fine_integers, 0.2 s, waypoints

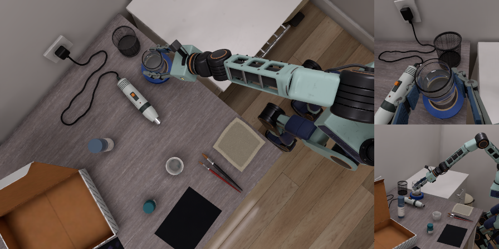R 654 368 93, 69 33 -64, 43 -91 -1, 69. Camera 408 487 1047, 2 -3 -100, -76 -65 1
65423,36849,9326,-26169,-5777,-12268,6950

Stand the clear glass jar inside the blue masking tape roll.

65271,36720,9126,-26160,-5782,-12275,5194
